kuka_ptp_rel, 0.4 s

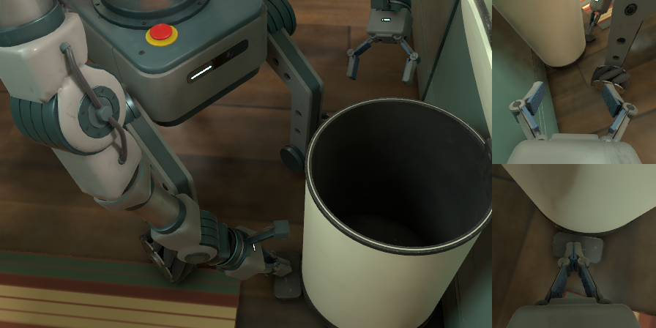R joints 53 8 -109 29 -123 -17 -5, 373 -56 32, 32 54 -78, 86 -51 0, 0. L joints 1 11 23 74 91 -70 35, 269 288 192, 46 -71 -53, -89 -35 -30, 96. Torso joints 13. Base. Camera 656 -346 913, -46 36 -81, 66 75 -4

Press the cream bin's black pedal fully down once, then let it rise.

R: PTP_REL {A1 -2.21, A2 7.85, A3 14.68, A4 15.12, A5 3.97, A6 8.35, A7 -18.35}
R: GRIP(0.2)
L: PTP_REL {A1 -0.05, A2 -0.02, A3 0.04, A4 -0.01, A5 0.06, A6 -0.03, A7 -0.12}
